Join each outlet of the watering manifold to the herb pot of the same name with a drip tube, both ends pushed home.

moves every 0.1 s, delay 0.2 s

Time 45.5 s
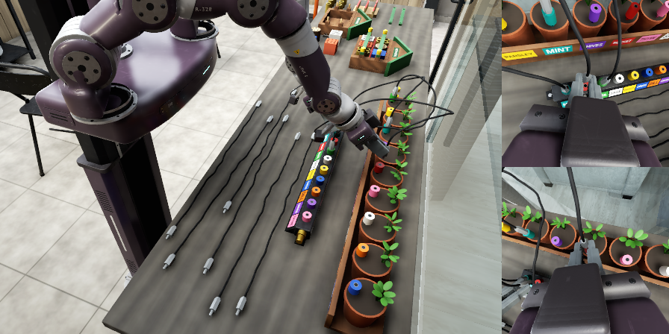C544 R579648422570571503504500400012e496551413 L563664466552571452433499426012e513556492

hold
R499500500 L499500500
R498505499 L496505500
R496509497 L493510499
R497510497 L494511499
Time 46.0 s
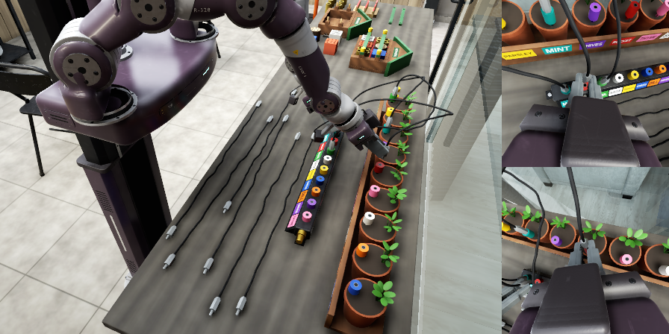C544 R579648421570571503504500400012e496552413 L562664466552571452432499426012e513556492

R498508498 L497509500
R499507499 L498507500
R499506500 L499506500
hold
hold
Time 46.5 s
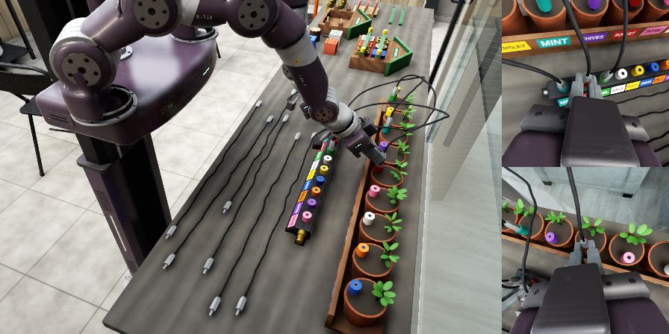C544 R578653421570571503504500400012e496555412 L561669466552570452432500426012e514561492

hold
R498504500 L500503500
R498507500 L500506500
R498509500 L499507500
R498509500 L499508500500499500500
R498511500 L499510500
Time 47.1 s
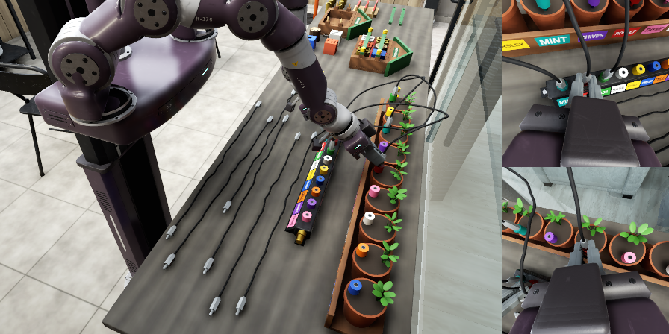C544 R578654421571570503504500400012e497557412 L560670466552570451432499426012e515563493

R498513500 L499511500
R498515500 L500513500
R498517500 L500514500
R498516500 L499514500
R498516500 L499515500
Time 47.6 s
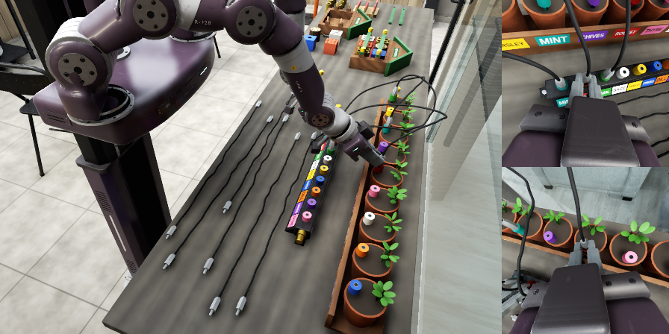C544 R578656421573569503504500400012e497559413 L560672466554568451433500426012e515565493

L499514500
R498514500 L500513500
R498510500 L500509500
R498505500 L500505499
R499501500 L500502499
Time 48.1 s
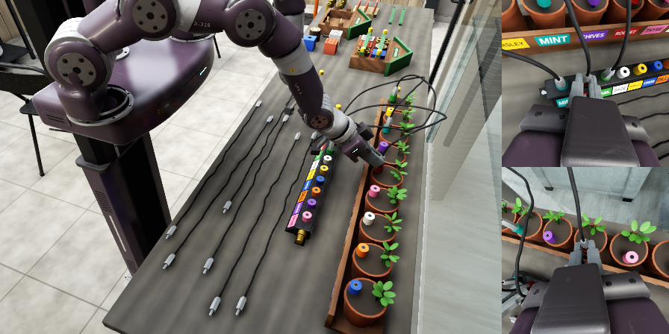C544 R578656421573568503504500400012e497560413 L560672466555567450433500426013e515566493

R499498500 L500499499
R499497500
hold
hold
L500498500
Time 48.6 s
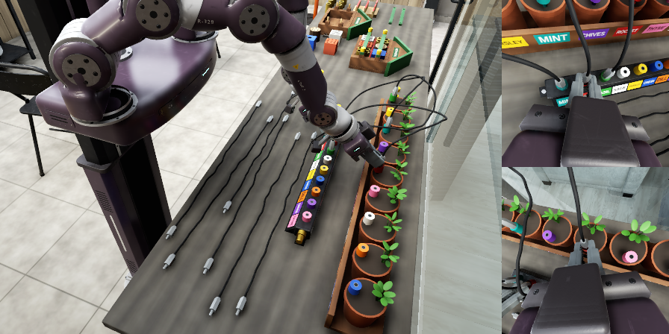C544 R578656421570571503504500400012e497558412 L560672466552570452433499426012e515564492

L500497500
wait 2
R498498500 L498498500
hold
L498498500500500500500
hold
R498498500500500500512 L498499500500500500512
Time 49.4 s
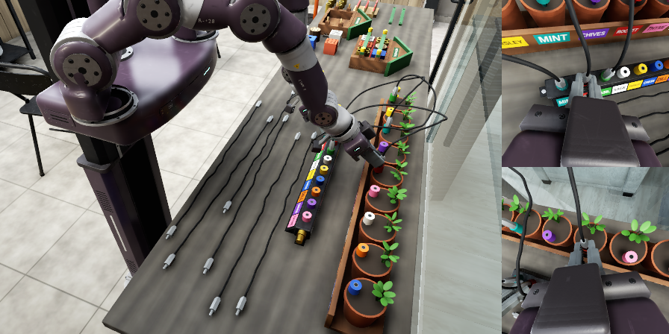C544 R578656421570571503504500400012e497558412 L560672466552570452433499426012e515563492

hold
hold
R498501499
hold
L499499499
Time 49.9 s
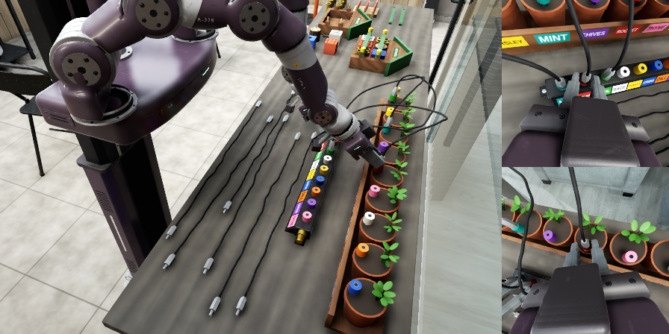C544 R578655421570571503504500400024e497557413 L560671466552571452433499426024e515563492

hold
hold
hold
hold
L501496499500501499500
L502494498501501499475
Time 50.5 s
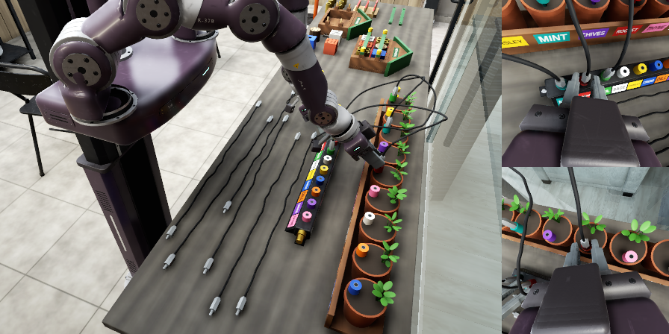C544 R578656421570572503504500400024e497558412 L560671466552571452433499426024e515563492

L501495498
L500497499500500499500
hold
hold
hold
L500499500
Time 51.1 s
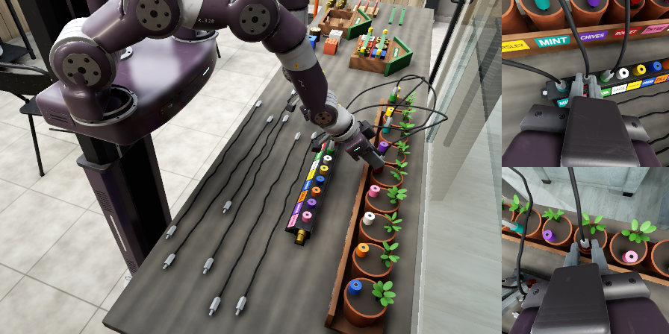C544 R578656421570572503504500400024e497558412 L561670465552571452432500427013e514562492

L500501500
L500503500
L500504500
L500506500
L500508500
L500509500
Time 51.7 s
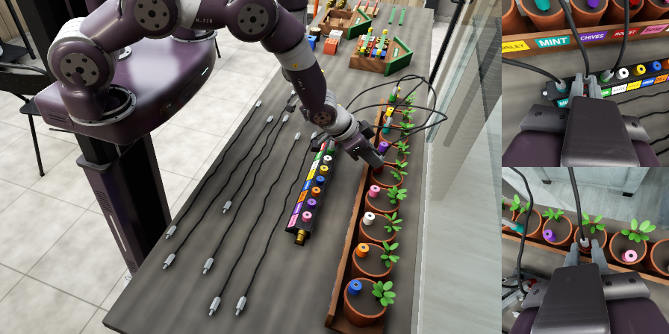C544 R577656421570571503504500400024e497558412 L561670465553569451432500427013e515563493

L500511500
L500512500
hold
hold
L500510500
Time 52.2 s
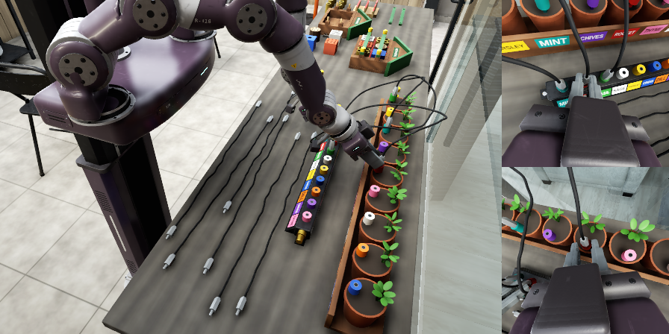C544 R577656421570571503504500400024e497558412 L561671465554568450432500427012e515564493

L500506500
L500502499
L500499499
L500496499
hold
hold
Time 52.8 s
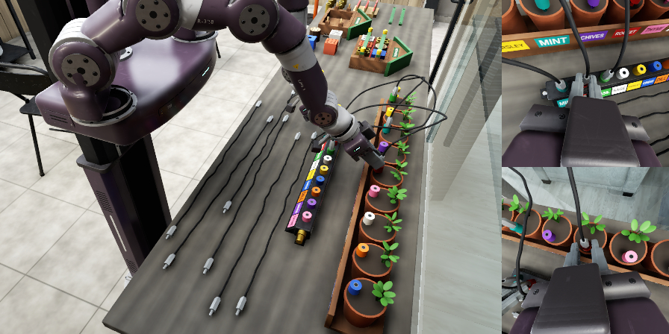C544 R578656421570572503504500400024e497558412 L561671465553570451432500427012e515563492

L500496500500500499512
hold
hold
hold
R498497499 L497498500
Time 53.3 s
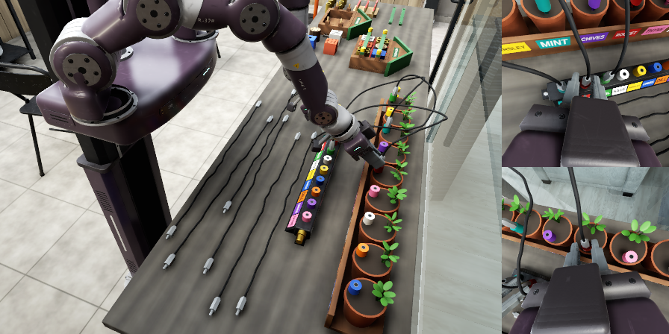C544 R578656421570572503504500400024e497557412 L561670465552570452432501427024e515562492

R491488499 L493488505501501500500
R483476499499499501500 L487477510503502501500
R474464500497497503500 L483469514505503501500
R468457499496496505500 L481466515506503501500
R465455498495495507500 L484469513508504502500
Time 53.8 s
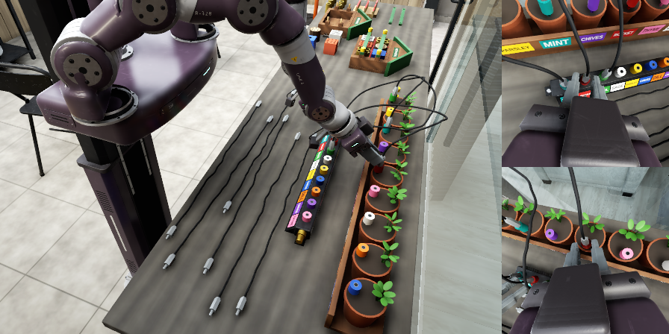C544 R575651421569572503505499400024e495552412 L559665468551571452431501428024e513556494

R464457497495494509500 L487474510510506503500
R461464491494492510500 L490478506512508503500
R459471485493490510500 L491481504513508502500
R462484482493489508500 L492487500512508502500
R469494482494490506500 L493492498510507501500
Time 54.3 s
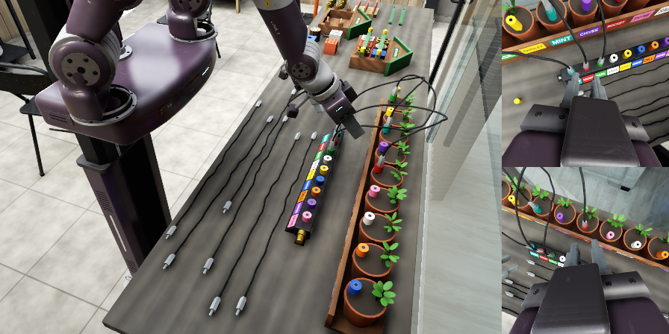C544 R557629419560580503516491402024e482526410 L552650474545580460425510435024e505538494

R473500482495491506500 L494495497509506501500
R471501478495491507500 L495496497510506501500
R464504473494488508500 L494496497512508502500
R459506468493486509500e465510484 L493497496515509502500e500494493
R458508467492486510500e477503486 L493497496516509502500
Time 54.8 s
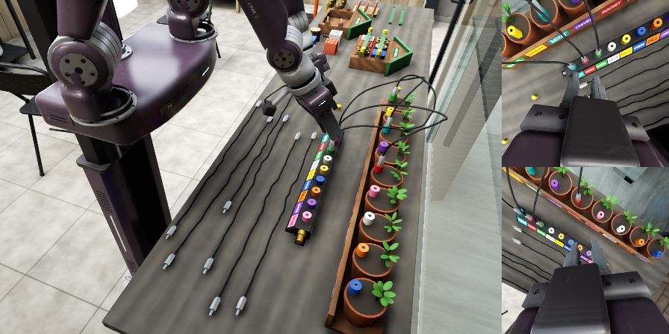C544 R541625410549587503534484407024e471518405 L549646474539588471417519448024e501531490

R460510466490486512500 L493500496517510503500
R464512466490487513500 L496501498517510503500
R466515466489489513511 L496504499516509503511
R467516467489490513500 L496504499516509503500
R469518467488490513500 L496505500517510503500
